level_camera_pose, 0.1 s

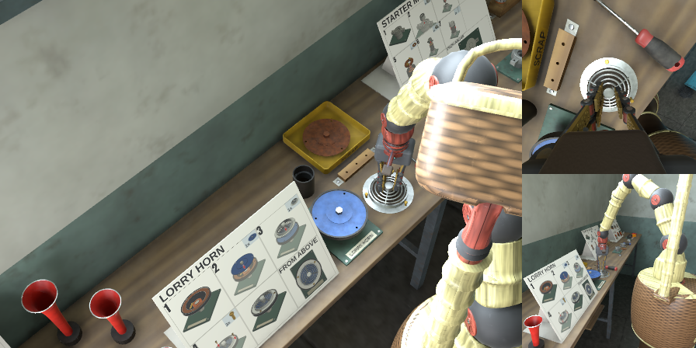R 238 1506 1017, 0 100 0, 95 0 -30, 23. Base. Camera 1552, -6 82 58, 100 7 0
R559877504500600500595500470023 B500500500

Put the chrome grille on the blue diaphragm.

R559876504500600501595500470000
